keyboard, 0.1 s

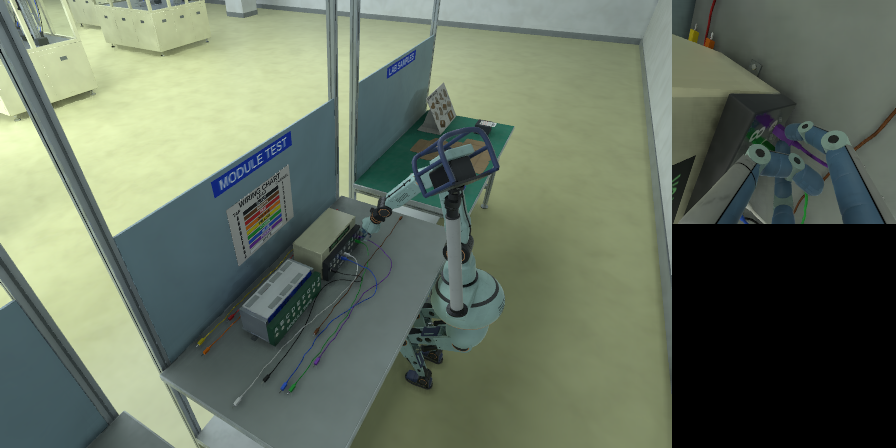R 115 1284 1562, -38 89 24, 76 45 -46, 19, tips 0 28 101, 11 4 145, -11 5 145. Base. Camera 1350, -1 61 79, 100 1 0

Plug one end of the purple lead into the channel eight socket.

> a2 w1 x15
